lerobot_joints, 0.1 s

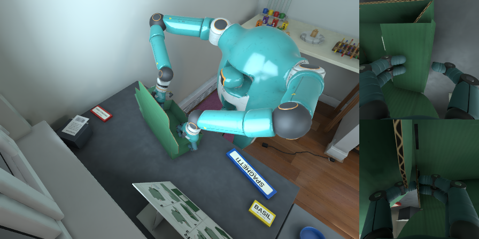R joints 85 72 -93 123 50 -59 -3, 465 -227 40, 42 3 -91, 2 100 4, 2, tips 0 -12 129, 12 7 130, -12 7 131. L joints 112 49 -110 105 107 -42 -24, 442 46 76, 0 -28 -96, 4 96 -28, 47, tips 0 32 129, 12 -32 131, -12 -33 131. Torso joints 466. Base. Camera 752 445 838, -36 -53 -77, -83 56 1
{"right_j1.pos": 84.8, "right_j2.pos": 72.2, "right_j3.pos": -93.1, "right_j4.pos": 123.4, "right_j5.pos": 50.2, "right_j6.pos": -58.6, "right_j7.pos": -3.4, "right_grip.pos": 2, "right_thumb_x.pos": 0.0, "right_thumb_y.pos": -12.4, "right_thumb_z.pos": 128.7, "right_index_x.pos": 11.5, "right_index_y.pos": 6.6, "right_index_z.pos": 130.4, "right_middle_x.pos": -11.5, "right_middle_y.pos": 6.6, "right_middle_z.pos": 130.5, "left_j1.pos": 111.5, "left_j2.pos": 48.7, "left_j3.pos": -110.2, "left_j4.pos": 104.8, "left_j5.pos": 107.0, "left_j6.pos": -41.8, "left_j7.pos": -24.5, "left_grip.pos": 38, "left_thumb_x.pos": 0.0, "left_thumb_y.pos": 32.2, "left_thumb_z.pos": 129.5, "left_index_x.pos": 11.5, "left_index_y.pos": -31.9, "left_index_z.pos": 130.6, "left_middle_x.pos": -11.5, "left_middle_y.pos": -32.8, "left_middle_z.pos": 130.9, "t1.pos": 466.4, "forward.pos": 0.0, "left.pos": 0.0, "turn_left.pos": 0.0}

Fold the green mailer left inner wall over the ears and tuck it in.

{"right_j1.pos": 85.4, "right_j2.pos": 73.7, "right_j3.pos": -93.0, "right_j4.pos": 124.6, "right_j5.pos": 53.3, "right_j6.pos": -58.8, "right_j7.pos": -4.9, "right_grip.pos": 13, "right_thumb_x.pos": 0.0, "right_thumb_y.pos": -21.4, "right_thumb_z.pos": 129.2, "right_index_x.pos": 11.5, "right_index_y.pos": 17.7, "right_index_z.pos": 130.4, "right_middle_x.pos": -11.5, "right_middle_y.pos": 18.2, "right_middle_z.pos": 130.5, "left_j1.pos": 111.6, "left_j2.pos": 48.0, "left_j3.pos": -110.7, "left_j4.pos": 104.5, "left_j5.pos": 106.5, "left_j6.pos": -42.1, "left_j7.pos": -23.9, "left_grip.pos": 41, "left_thumb_x.pos": 0.0, "left_thumb_y.pos": 32.3, "left_thumb_z.pos": 129.5, "left_index_x.pos": 11.5, "left_index_y.pos": -35.6, "left_index_z.pos": 133.1, "left_middle_x.pos": -11.5, "left_middle_y.pos": -36.5, "left_middle_z.pos": 133.3, "t1.pos": 466.1, "forward.pos": 0.0, "left.pos": 0.0, "turn_left.pos": 0.0}
